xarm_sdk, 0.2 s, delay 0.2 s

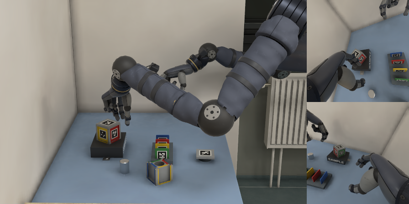R 515 -33 151, 7 49 -87, 95 24 21, 63, tips 15 8 124, 23 86 125, 6 86 125, -10 40 66, -21 39 60. L 558 251 158, -7 -5 -100, -76 64 3, 41, tips 15 -19 124, 24 -75 125, 6 -77 125, -10 -40 66, -21 -39 59. Camera -88 1504 718, 37 -86 -34, -92 -39 -1
right.set_servo_cartesian([514.6, -33.2, 150.7, 166.7, -26.7, 110.0])
right.set_gripper_position(558)
right.move_thumb(15.4, 7.7, 124.5)
right.move_index(23.2, 85.7, 125.4)
right.move_middle(5.8, 85.8, 125.1)
right.move_ring(-10.1, 39.9, 66.0)
right.move_little(-21.0, 38.8, 59.9)
left.set_servo_cartesian([557.9, 251.4, 158.3, 178.5, -4.8, -130.0])
left.set_gripper_position(367)
left.move_thumb(15.2, -19.2, 124.0)
left.move_index(23.7, -74.8, 124.8)
left.move_middle(6.1, -76.6, 124.8)
left.move_ring(-9.7, -40.3, 65.7)
left.move_little(-21.1, -38.8, 59.1)

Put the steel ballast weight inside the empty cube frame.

right.set_servo_cartesian([514.4, -33.2, 150.9, 166.7, -26.7, 109.9])
right.set_gripper_position(559)
right.move_thumb(15.5, 7.8, 124.5)
right.move_index(23.2, 85.9, 125.5)
right.move_middle(5.7, 86.0, 125.1)
right.move_ring(-10.2, 39.9, 66.1)
right.move_little(-20.6, 38.8, 59.9)
left.set_servo_cartesian([538.8, 288.5, 112.4, 179.4, 15.7, -149.3])
left.set_gripper_position(404)
left.move_thumb(15.2, -16.2, 124.4)
left.move_index(23.7, -77.1, 125.4)
left.move_middle(6.0, -76.9, 125.4)
left.move_ring(-9.8, -40.6, 66.2)
left.move_little(-21.1, -38.8, 60.1)
